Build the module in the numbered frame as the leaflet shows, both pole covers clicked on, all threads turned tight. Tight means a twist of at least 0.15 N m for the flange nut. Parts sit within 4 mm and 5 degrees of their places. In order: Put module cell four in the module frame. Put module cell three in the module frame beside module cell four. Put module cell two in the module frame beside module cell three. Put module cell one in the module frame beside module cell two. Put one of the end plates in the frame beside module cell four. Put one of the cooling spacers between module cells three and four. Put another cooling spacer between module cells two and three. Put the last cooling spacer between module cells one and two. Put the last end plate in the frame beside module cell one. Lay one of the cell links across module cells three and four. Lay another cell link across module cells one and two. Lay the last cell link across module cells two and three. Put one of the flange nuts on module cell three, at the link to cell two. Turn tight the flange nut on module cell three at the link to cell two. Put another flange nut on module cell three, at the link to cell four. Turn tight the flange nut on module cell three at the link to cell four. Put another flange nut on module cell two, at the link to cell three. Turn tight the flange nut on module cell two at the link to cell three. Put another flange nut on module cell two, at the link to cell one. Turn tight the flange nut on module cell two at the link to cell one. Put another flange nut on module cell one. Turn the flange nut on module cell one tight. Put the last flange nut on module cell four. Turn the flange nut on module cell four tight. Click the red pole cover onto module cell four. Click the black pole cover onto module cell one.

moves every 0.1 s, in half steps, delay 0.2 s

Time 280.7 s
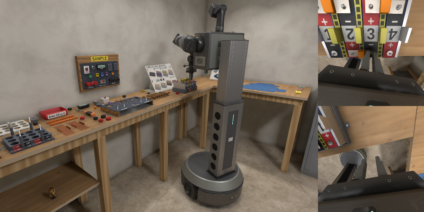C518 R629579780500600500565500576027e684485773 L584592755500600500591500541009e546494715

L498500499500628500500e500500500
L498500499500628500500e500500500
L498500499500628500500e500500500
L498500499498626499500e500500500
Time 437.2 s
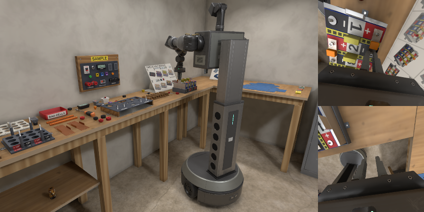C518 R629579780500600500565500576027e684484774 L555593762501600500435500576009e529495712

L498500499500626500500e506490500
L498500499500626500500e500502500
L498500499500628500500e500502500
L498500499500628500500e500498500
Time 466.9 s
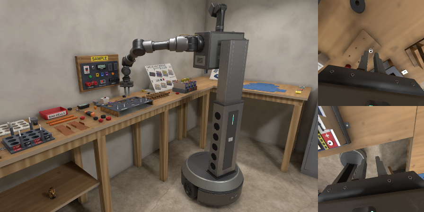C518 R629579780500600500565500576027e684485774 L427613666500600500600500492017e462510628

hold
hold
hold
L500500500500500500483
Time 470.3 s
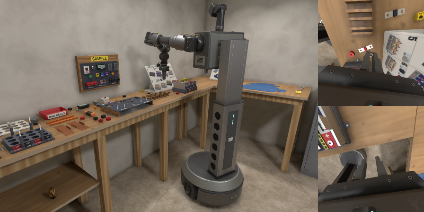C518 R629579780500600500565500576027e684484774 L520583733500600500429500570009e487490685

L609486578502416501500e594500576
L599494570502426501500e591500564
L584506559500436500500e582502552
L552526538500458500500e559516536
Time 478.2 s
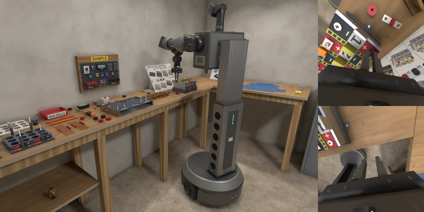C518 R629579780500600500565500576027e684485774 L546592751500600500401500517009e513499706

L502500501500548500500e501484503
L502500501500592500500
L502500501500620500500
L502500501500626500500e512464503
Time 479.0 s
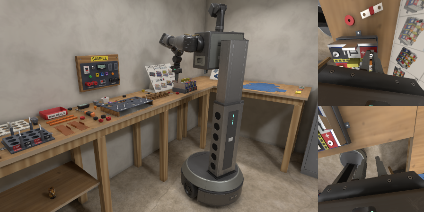C518 R629579780500600500565500576027e684485774 L546592751500600500471500596009e516491707

L503500499500626500500e512480503
L503500499500626500500e502494501
L503500499500626500500e497506501
L501500498500628500500
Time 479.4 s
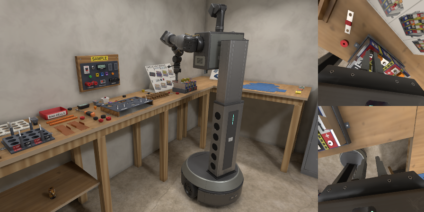C518 R629579780500600500565500576027e684485774 L546592751500600500552500586009e518488707

L501500498501626498500e498502499
L501500498500626500500
L501500498500628500500e498502499
L501500498500626500500e497508501
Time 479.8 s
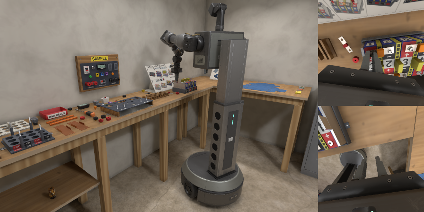C518 R629579780500600500565500576027e684485774 L546592751500600501598500519009e518488707

L501500498498626499500
L501500498498626499500e500502500
L501500498500626500500e496504499
L501500498500620500500
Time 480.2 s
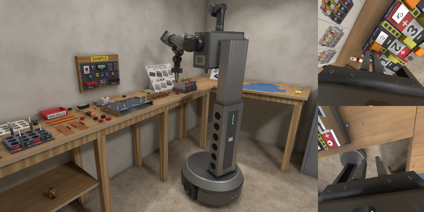C518 R629579780500600500565500576027e684484774 L546592751500600500580500439009e519487708

L501500498500580500500
hold
L499500497500508500500
hold
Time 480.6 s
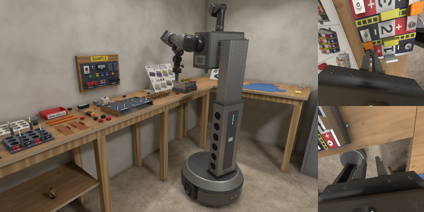C518 R629579780500600500565500576027e684484774 L546592751500600501535501406009e519487707

hold
hold
L499500497500498500510
L501500498500498500505
hold
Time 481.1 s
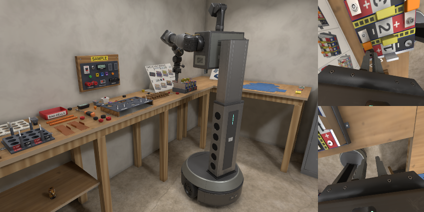C518 R629579780500600500565500576027e684484774 L546592751500600501534501406009e519487707

L500500500
L500498500500472500500
L500496500500426500500
L498494499500386500500
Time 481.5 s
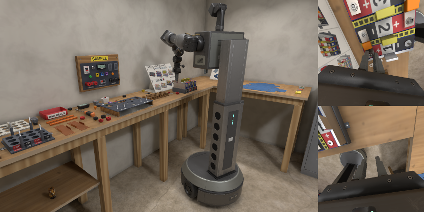C518 R629579780500600500565500576027e684484774 L546593751500600501535501406014e518487707

L498492499498368499500
L498492499498364499500
L500496500500366500500
L500500500500364500500
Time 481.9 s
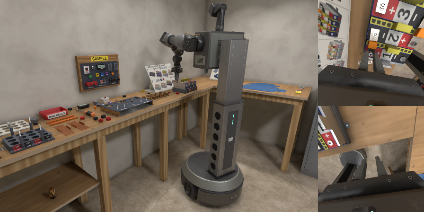C518 R629579780500600500565500576027e684484774 L546591751500600500593500463014e515492706

L500500500500366500500
L501500498500364500500e494514498
L500500500499364502500
L500500500499364502500e501496503
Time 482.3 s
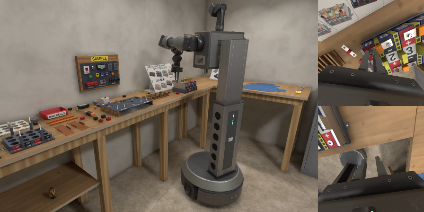C518 R629579780500600500565500576027e684484774 L546591751501600500592499540014e512498705

L502500501500364500500e502500501
L500498500500366500500e500494500
L500498500500366500500e500500500
L499504497498364499500e500504500
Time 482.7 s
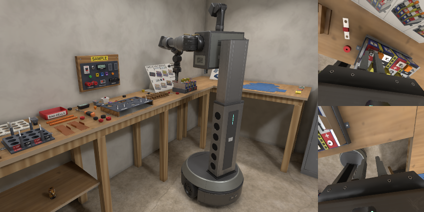C518 R629579780500600500565500576027e684485774 L546591751500600501527500596014e513498706

L500510500500366500500e504504501
L500510500500364500500e499508502
L500508500500366500500e500506500
L501502498500380500500e499508497
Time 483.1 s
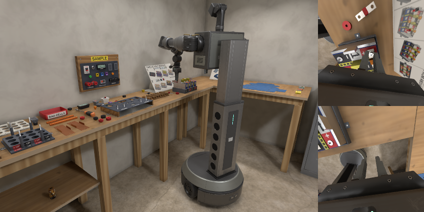C518 R629579780500600500565500576027e684484774 L546592751500600500442500581014e513499706

L501500498500410500500e500498500
L500498500500446500486e499492502
L500498500500474500500
L500500500
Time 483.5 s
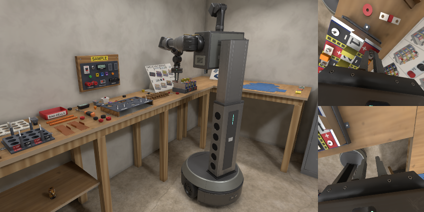C518 R629579780500600500565500576027e684484774 L546593751500600500402500520014e513499706

hold
hold
hold
L501502498500526500500
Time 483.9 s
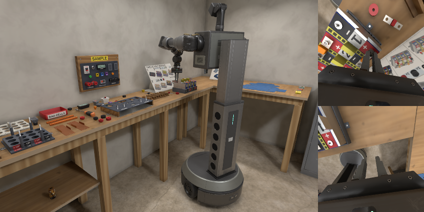C518 R629579780500600500565500576027e684484774 L546592751500600500401500517009e513499706

L501502498500570500500
L501502498500608500500e509470504
L501502498500624500500
L501502498500626500500
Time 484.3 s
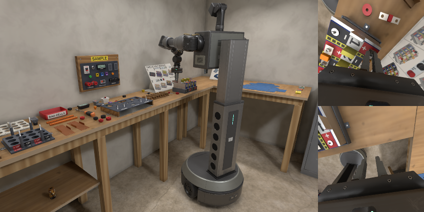C518 R629579780500600500565500576027e684484774 L546592751500600501421500561009e514496706

L501502498500626500500
L501502498500628500500e523470507
L501502498500626500500
L501502498500626500500e514484503
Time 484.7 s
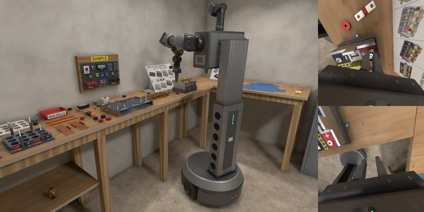C518 R629579780500600500565500576027e684484774 L546592751500600501481499598009e516490707

L501502498500626500500e502502501
L501502498500628500500e498502499
L501502498500628500500e500500500
L501502498500628500500e500500500
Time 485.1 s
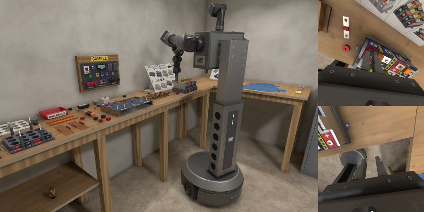C518 R629579780500600500565500576027e684485774 L546593751500600501569500573009e518488707

L501502498500626500500e498502499
L501502498500626500500e498500499
L501502498500626500500e498502499
L501502498500626500500e498504499
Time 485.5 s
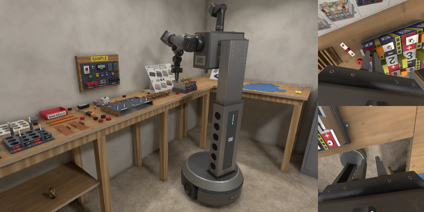C518 R629579780500600500565500576027e684485774 L546593751500600501600500508009e518488707

L501502498500626500500e498502499
L501502498500626500500e498502499
L501502498498626499500e500498500
L501502498498602499500
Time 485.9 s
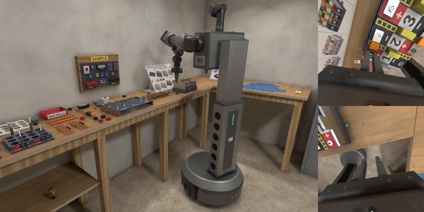C518 R629579780500600500565500576027e684485774 L546593751500600501565501424009e518488707

L501502498500558500500e500500500
L501502498500518500500
hold
hold
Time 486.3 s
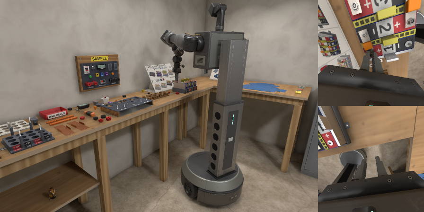C518 R629579780500600500565500576027e684485774 L546593751500600500534500406009e518488707

L501502498500500500510
L501502498500500500505
hold
hold
L500498500500490500500
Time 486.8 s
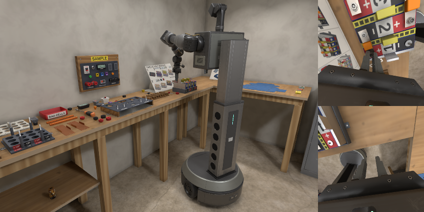C518 R629579780500600500565500576027e684485774 L546593751500600500534500406014e518488707

L500496500500450500500
L500494500500404500500
L500492500500372500500
L498490499500364500500
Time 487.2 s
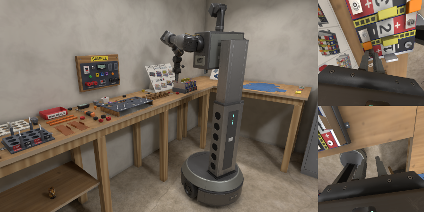C518 R629579780500600500565500576027e684485774 L546593751500600500551500414014e517490707

L500494500500366500500
L500496500500366500500
L500500500500364500500
L500500500500364500500e494520498
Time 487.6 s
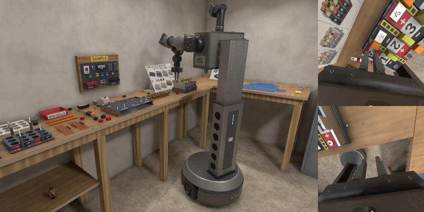C518 R629579780500600500565500576027e684485774 L546591751500600500599500485014e513496706

L500500500500364500500e498508499
L500500500500366500500e502496501
L501500498498364499500e502498501
L500498500498366499500e502498501
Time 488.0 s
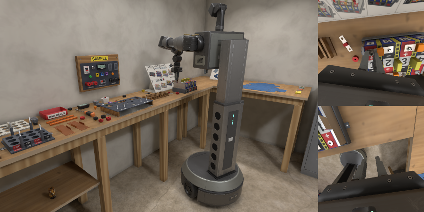C518 R629579780500600500565500576027e684485774 L546591751500600501566499575014e512498706

L500500500500364500500e500502500
L500502500500364500500e498506499
L500506500500364500500e502500501
L500512500500364500500
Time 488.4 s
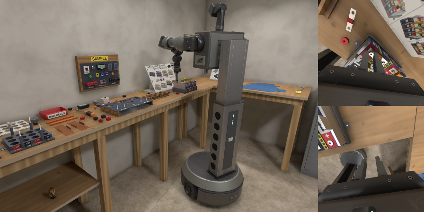C518 R629579780500600500565500576027e684485774 L546591751500600501483499599014e512499706

Re500500500 L500512500500364500500e504506501
L501506498498368499500e500508500
L498500499498396499500e501490503
L501500498500428500486
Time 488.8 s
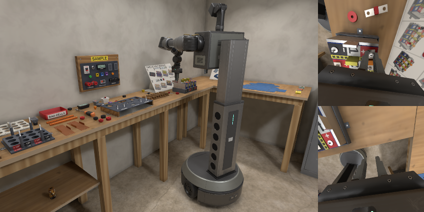C518 R629579780500600500565500576027e684484774 L546593751500600500413500549014e513500706

L500498500500462500500
hold
hold
hold
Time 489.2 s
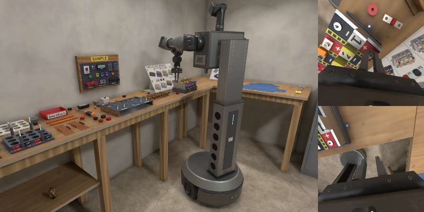C518 R629579780500600500565500576027e684484774 L546593751500600500401500517009e513500706

hold
L500500500500508500500
L500500500500546500500
L500500500500590500500e509474504
L502500501502620501500
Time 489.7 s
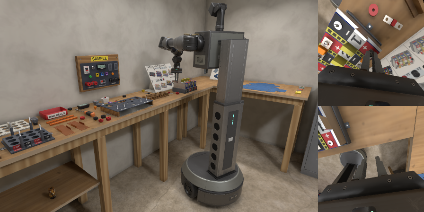C518 R629579780500600500565500576027e684484774 L546593751500600500402500520009e513499706

L502500501502626501500
L503500499500626500500e514464503
L503500499500626500500
L503500499500628500500
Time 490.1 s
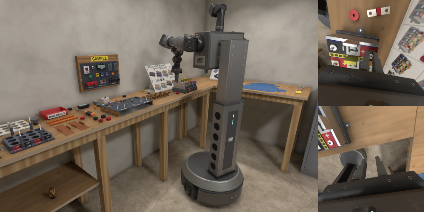C518 R629579780500600500565500576027e684485774 L546593751500600500452500588009e515493707

L503500499500628500500
L503500499500626500500e507492503
L503500499500626500500e500498500
L501500498500626500500e494502498
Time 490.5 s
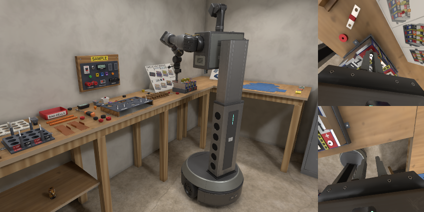C518 R629579780500600500565500576027e684485774 L546593751500600500533500594009e518488707

L501500498499626497500
L501500498498628499500e500500500
L501500498500626500500e496502499
L501500498500628500500e498502499
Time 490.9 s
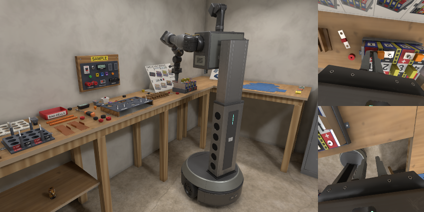C518 R629579780500600500565500576027e684485774 L546593751500600500588500548009e519488707

L501500498500626500500e498502499
L501500498500628500500e496502499
L501500498500626500500e498500499
L501500498500628500500e500500500
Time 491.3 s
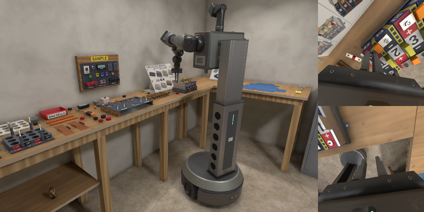C518 R629579780500600500565500576027e684485774 L546593751500600500595500467009e518489707

L501500498500620500500e500498500
L501500498500582500500
hold
hold
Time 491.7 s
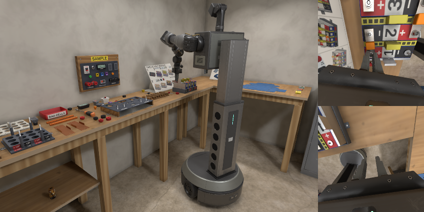C518 R629579780500600500565500576027e684484774 L546593751500600501542501409009e518488707

hold
L499500497498500499510
L499500497498500499505
L501500498500500500500
